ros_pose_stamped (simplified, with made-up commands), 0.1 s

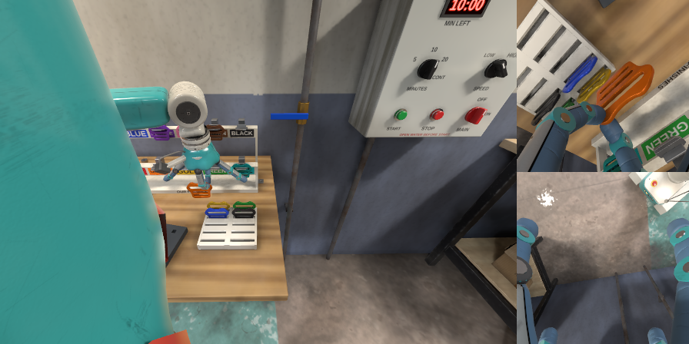R 537 -218 520, 0 0 -100, 0 100 0, 126, tips 0 -73 123, 72 0 123, 0 72 123, -72 0 123. L 246 478 139, 7 12 -99, -82 57 1, 126, tips 0 101 103, 6 0 122, 0 -98 106, -6 0 122. Base. Head 55 35. Camera 126 72 455, 47 67 -57, 82 -57 0
right_pose: {position: {x: 0.5370, y: -0.2181, z: 0.5199}, orientation: {x: 0.000, y: -1.000, z: 0.001, w: 0.001}}
right_gripper: {position: 0.1261}
right_thumb: {thumb_x: 0.0000, thumb_y: -0.0726, thumb_z: 0.1232}
right_index: {index_x: 0.0724, index_y: 0.0000, index_z: 0.1233}
right_middle: {middle_x: 0.0000, middle_y: 0.0724, middle_z: 0.1233}
right_ring: {ring_x: -0.0724, ring_y: 0.0000, ring_z: 0.1233}
left_pose: {position: {x: 0.2461, y: 0.4785, z: 0.1392}, orientation: {x: -0.462, y: 0.884, z: 0.037, w: 0.060}}
left_gripper: {position: 0.1261}
left_thumb: {thumb_x: 0.0000, thumb_y: 0.1010, thumb_z: 0.1035}
left_index: {index_x: 0.0062, index_y: 0.0000, index_z: 0.1221}
left_middle: {middle_x: 0.0000, middle_y: -0.0985, middle_z: 0.1064}
left_ring: {ring_x: -0.0059, ring_y: 0.0000, ring_z: 0.1223}
base: {forward: 0.0000, left: 0.0000, turn_left: 0.000}
head: {pan: 0.958, tilt: 0.609}

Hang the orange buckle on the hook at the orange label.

right_pose: {position: {x: 0.5375, y: -0.2182, z: 0.5197}, orientation: {x: 0.000, y: -1.000, z: 0.001, w: 0.000}}
right_thumb: {thumb_x: 0.0000, thumb_y: -0.0725, thumb_z: 0.1232}
right_middle: {middle_x: 0.0000, middle_y: 0.0723, middle_z: 0.1233}
left_pose: {position: {x: 0.2133, y: 0.5248, z: 0.1370}, orientation: {x: -0.463, y: 0.885, z: 0.029, w: 0.044}}
left_thumb: {thumb_x: 0.0000, thumb_y: 0.1010, thumb_z: 0.1033}
left_index: {index_x: -0.0123, index_y: 0.0000, index_z: 0.1095}
left_middle: {middle_x: 0.0000, middle_y: -0.0997, middle_z: 0.1050}
left_ring: {ring_x: 0.0100, ring_y: 0.0000, ring_z: 0.1117}
base: {forward: -0.0002, left: 0.0000, turn_left: 0.000}
